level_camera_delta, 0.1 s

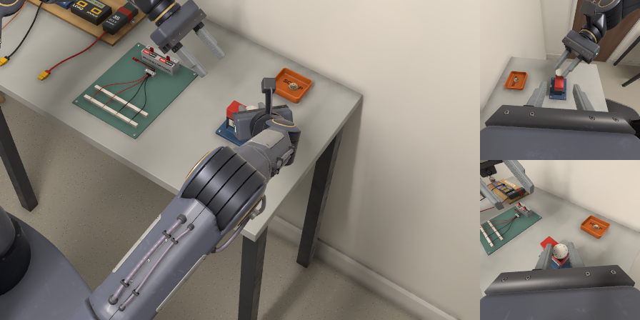R 54 1075 925, -18 55 81, 98 0 22, 30. L -34 1001 988, 68 57 -46, -56 0 -83, 52. Camera 1174, 2 80 59, 100 -3 0

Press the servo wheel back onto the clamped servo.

R500498500498501500470 L500499500500500500500
